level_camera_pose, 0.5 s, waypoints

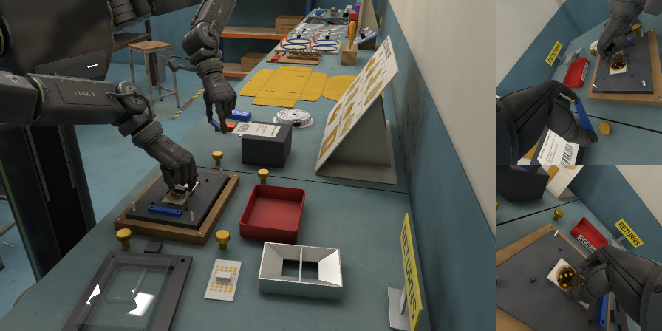R -145 426 705, 0 100 0, 97 0 -26, 16, tips 13 20 104, 13 59 105, 5 36 63, -9 33 55, -18 33 50. L -77 356 877, 0 100 0, -50 0 86, 43, tips 13 -1 104, 13 -76 106, 6 -38 53, -8 -36 47, -18 -35 43. Base. Camera 473, 0 47 88, 100 1 0
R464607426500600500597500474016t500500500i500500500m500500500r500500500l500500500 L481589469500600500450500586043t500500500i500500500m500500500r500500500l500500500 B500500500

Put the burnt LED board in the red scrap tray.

R464607426500600500597500474011t500502500i500496500 L481589469500600500450500586028t501483500i501518500m500500501
